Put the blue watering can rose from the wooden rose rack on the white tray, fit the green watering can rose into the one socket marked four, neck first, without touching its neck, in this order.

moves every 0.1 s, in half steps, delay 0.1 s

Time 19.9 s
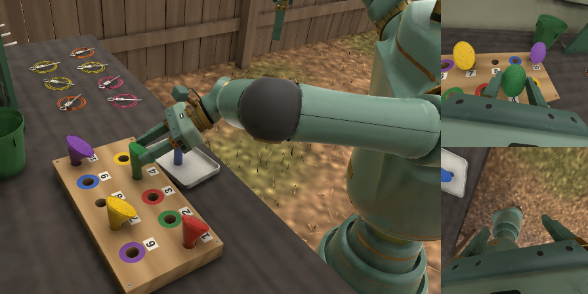C537 R546595498501600500517500599110e585551557 L470636418419552475472503596049e526573368

L502510500
L502512500
L502512500
L502510500
L502508500500500502500
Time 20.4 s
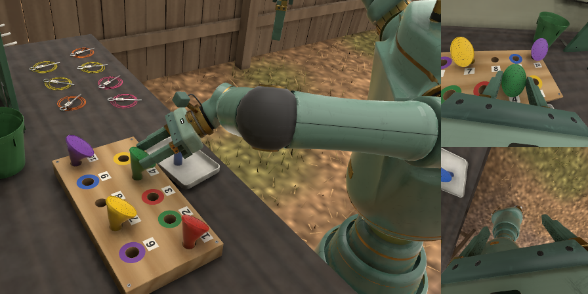C537 R546595498501600500517500599110e585551557 L470639418418551474472504596049e525577368

L502506500e498514500
L502506500e498518496
Le500520492
L500500500e500496500
hold
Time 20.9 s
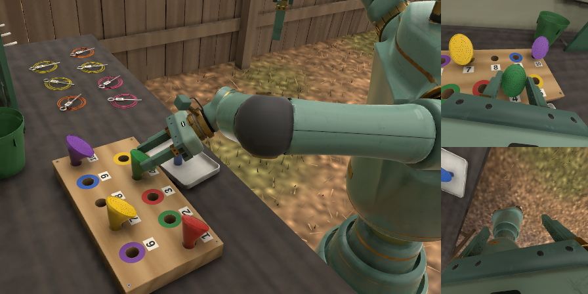C537 R546595498501600500517500599110e585551557 L470640418418550474472504596049e525580368

hold
hold
hold
hold
L500500498500500500517
hold
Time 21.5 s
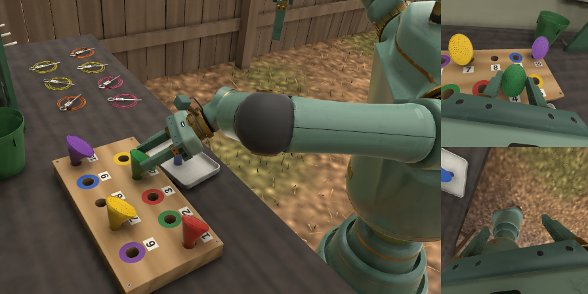C537 R546595498501600500517500599110e585551557 L470640418418551474472504596049e525579368

hold
L502498500
L504496500
L508494502
L516490504
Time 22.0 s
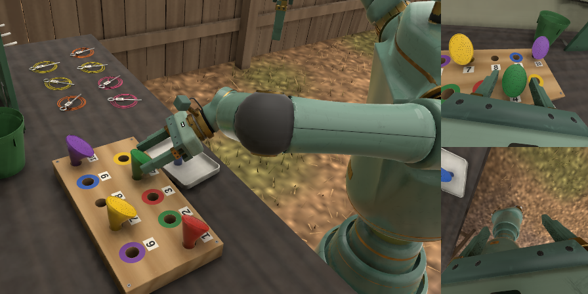C537 R546595498501600500517500599110e585551557 L470641418418551474472504596066e525579368

L528482508
L540472513
L550464515
L550454515500498500530
L536440509
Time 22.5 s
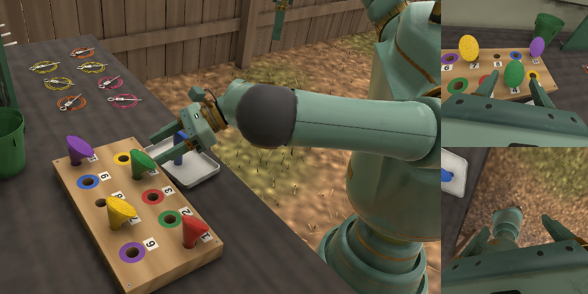C537 R546595498501600500517500599110e585551557 L478635420418551475473503596066e525575369

L520432504500500500528
L508440502
L502456500
L498476500
hold
